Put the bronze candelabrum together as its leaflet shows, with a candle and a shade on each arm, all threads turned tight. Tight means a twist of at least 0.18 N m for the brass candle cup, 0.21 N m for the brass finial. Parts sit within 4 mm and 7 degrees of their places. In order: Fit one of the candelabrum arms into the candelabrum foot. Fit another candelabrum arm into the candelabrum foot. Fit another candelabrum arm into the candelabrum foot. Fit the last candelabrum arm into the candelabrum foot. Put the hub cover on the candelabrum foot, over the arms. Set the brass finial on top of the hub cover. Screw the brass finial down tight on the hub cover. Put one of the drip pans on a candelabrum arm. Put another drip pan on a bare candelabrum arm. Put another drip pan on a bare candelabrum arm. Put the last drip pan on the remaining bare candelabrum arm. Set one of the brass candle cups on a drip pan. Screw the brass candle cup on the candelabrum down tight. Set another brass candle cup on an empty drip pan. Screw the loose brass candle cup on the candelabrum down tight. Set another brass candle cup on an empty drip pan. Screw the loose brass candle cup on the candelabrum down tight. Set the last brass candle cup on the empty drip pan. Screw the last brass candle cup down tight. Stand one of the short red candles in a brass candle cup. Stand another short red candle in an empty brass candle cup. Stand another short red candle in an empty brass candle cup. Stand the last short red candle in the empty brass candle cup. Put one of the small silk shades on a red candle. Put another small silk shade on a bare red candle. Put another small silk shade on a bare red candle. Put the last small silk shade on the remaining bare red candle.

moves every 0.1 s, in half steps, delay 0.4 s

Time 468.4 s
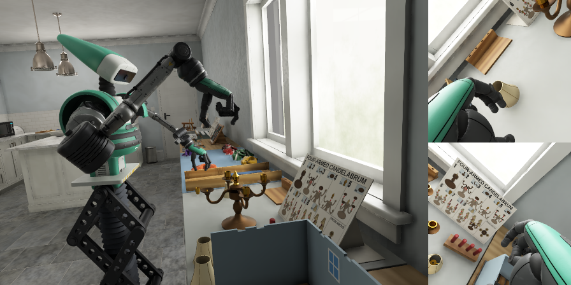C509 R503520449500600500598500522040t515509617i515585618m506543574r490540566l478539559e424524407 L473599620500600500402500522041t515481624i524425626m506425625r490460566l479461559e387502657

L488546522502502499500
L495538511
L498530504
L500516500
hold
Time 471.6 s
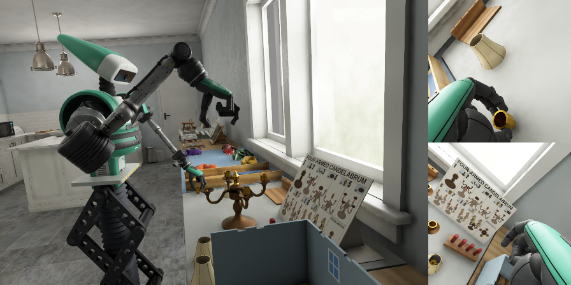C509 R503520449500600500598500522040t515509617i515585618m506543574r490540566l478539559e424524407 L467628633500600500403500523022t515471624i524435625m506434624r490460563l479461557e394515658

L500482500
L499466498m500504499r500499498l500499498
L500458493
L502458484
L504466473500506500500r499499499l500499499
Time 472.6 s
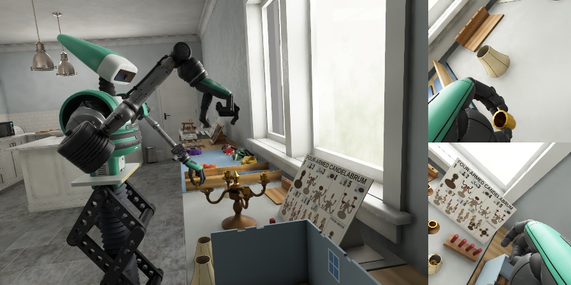C509 R503520449500600500598500522040t515509617i515585618m506543574r490540566l478539559e424524407 L468618629500600500403500526021t515471624i524435625m506435625r490459557l478459552e391509658

L516456394497528499500t501490497i499507498m500503499
L516456394498528501500i499507498
L517454395500528500500t501491498
L517454395500528500500
L518454393498528501500t501490498
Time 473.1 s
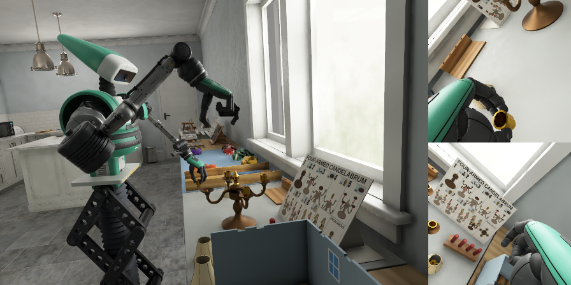C509 R503520449500600500598500522040t515509617i515585618m506543574r490540566l478539559e424524407 L471609607499600499411500545021t515472624i524435626m506435625r490457556l478458551e395512658

L518454393498528501500e567546482
L516454394498528501500e576540477
L517454395498528501500
L517456395498528501500
L516454394497528499500
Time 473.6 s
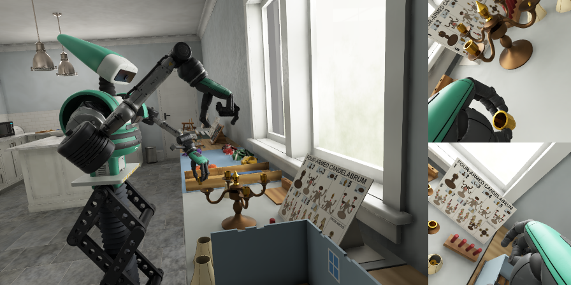C509 R503520449500600500598500522040t515509617i515585618m506543574r490540566l478539559e424524407 L476597579498600499425499566022t515472624i524435626m506435625r490457556l478458551e408523656

L516454394497528499500t501491498i499506498m500502499
L516454394498528501500
L519454394500528500500
L518456397500526500500e586504420
L515460406498524501500t502490497i499507498
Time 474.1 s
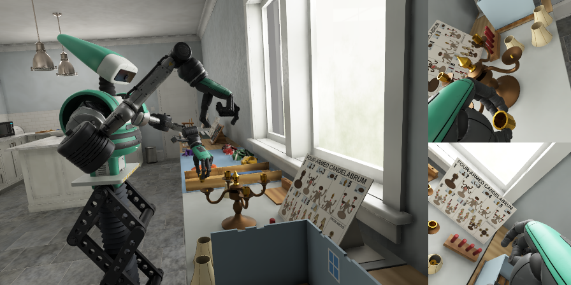C509 R503520449500600500598500522040t515509617i515585618m506543574r490540566l478539559e424524407 L481585552497600498444500583022t515472624i524435626m506435625r490457556l478458551e430533645

L512468423498520501500t502489497m500503499
L509484444500514500500
L506502462499510498500t501489497i499508498
L501518480t501488497m500504499
L500524493
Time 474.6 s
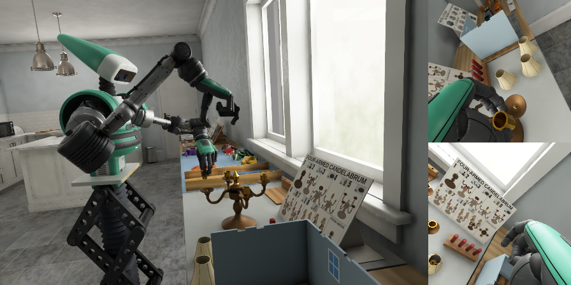C509 R503520449500600500598500522040t515509617i515585618m506543574r490540566l478539559e424524407 L485575526495600499465499594022t515472624i524435625m506435625r490457556l478458551e450535626

L500516500i498508498
hold
L499500503500500500500
Lt502490498m500503499
L500500500
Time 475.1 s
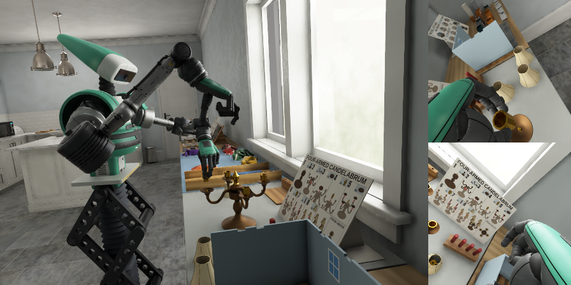C509 R503520449500600500598500522040t515509617i515585618m506543574r490540566l478539559e424524407 L486577519495600499471499596021t515471624i524435625m506435625r490457556l478458551e453537621

L500506500
L498514501501500497500i499507498m500502499
L498520504499500496500t501491497
L497520502t501491498
L498518501
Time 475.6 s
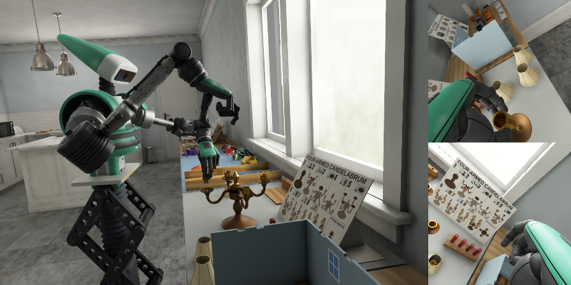C509 R503520449500600500598500522040t515509617i515585618m506543574r490540566l478539559e424524407 L486577519495600499471499596022t515472624i524435626m506435625r490457556l478458551e452537621

L500514500t501490498
Lt501489497
hold
hold
L499502498
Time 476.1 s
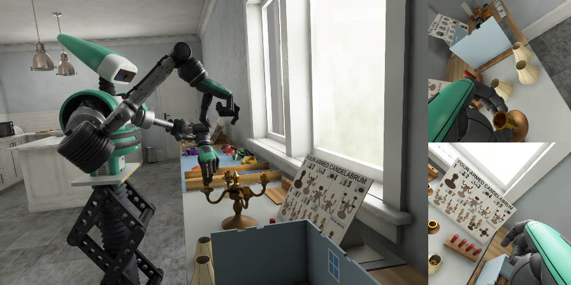C509 R503520449500600500598500522040t515509617i515585618m506543574r490540566l478539559e424524407 L486582519497600499471500596022t515472624i524435626m506435625r490457556l478458551e451539622

L501504497501500502500
L501506497
L500506500
L498506501
L499506503
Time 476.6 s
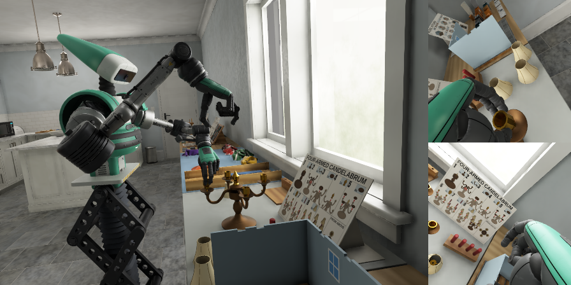C509 R503520449500600500598500522040t515509617i515585618m506543574r490540566l478539559e424524407 L486583519497600499471500596022t515471624i524435626m506435625r490457556l478458551e451540621

L500508500
L500508500
L500504500
L500500500
hold
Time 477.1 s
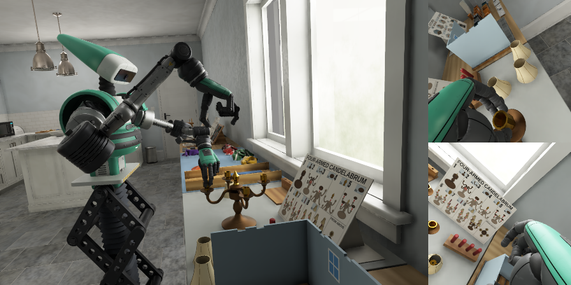C509 R503520449500600500598500522040t515509617i515585618m506543574r490540566l478539559e424524407 L486585519497600500471499596022t515471624i524435626m506435625r490457556l478458551e451540621

hold
L500500500500506500500
L500500500500518500500
L500500500500548500500
L500500500500574500500i499508497
L500500500500588500500t501489497
L500500500500592500500m500503499
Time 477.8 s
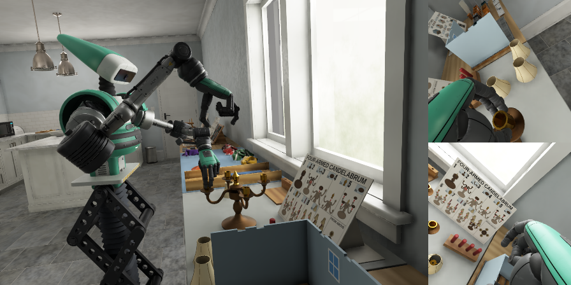C509 R503520449500600500598500522040t515509617i515585618m506543574r490540566l478539559e424524407 L486586519497600500474499596022t515472624i524435626m506435625r490457556l478458551e451540620

L499500498500594500500t501487496i498509497m500504499
L499500498500594500500t501486496i498510497
L500500500499592498500t502485496m500504499e531480420
L500500500499592498500m500504499
L500500500500590500500
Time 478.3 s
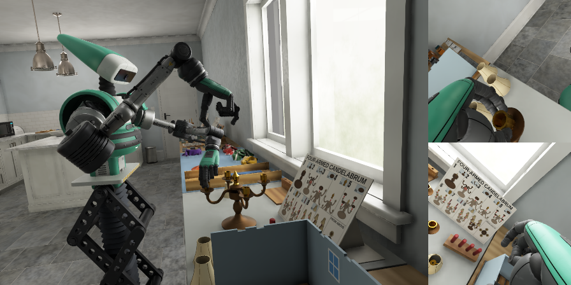C509 R503520449500600500598500522040t515509617i515585618m506543574r490540566l478539559e424524407 L486586519497600502541499591021t515471624i524435625m506435625r490457556l478458551e458539608

L498500501502582499500t501489497i499508498m500503499
L498500501502558499500t500496499i500503499m500501499
L498500501502532499500t499500500i500499500m500499500
L500500500500512500500t500501500i500498500m500498500
Lt500501500i500498500m500498500
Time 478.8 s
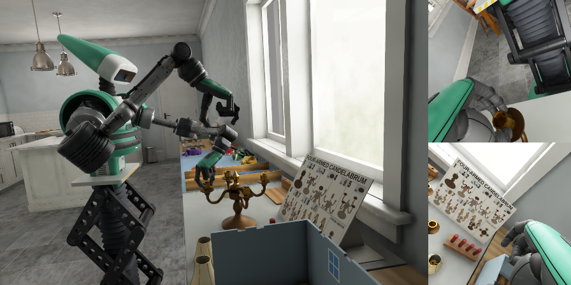C509 R503520449500600500598500522040t515509617i515585618m506543574r490540566l478539559e424524407 L486586519499600503595500533021t516471624i523435625m506435625r490457556l478458551e464535587

Lt500502500i500498500m500497500
Lt500505500i500496500m500495500r500501501l500501501
Li500496500r500501502l500500503
Lr500502506l500501504
Lt499501500r500501504l501502506
